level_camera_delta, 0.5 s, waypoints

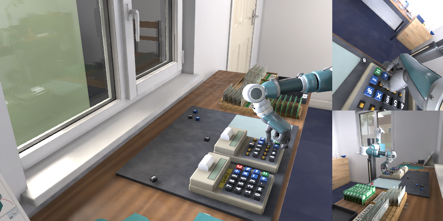R 413 594 978, 0 100 0, 87 -1 -49, 18, tips 15 24 124, 15 69 125, 7 43 67, -10 41 60, -22 41 53. Base. Camera 1413, -1 42 91, 100 1 0

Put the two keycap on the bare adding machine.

R503482505500508500499t500501500i500500500m500500505r500499505l501498506 B500500500
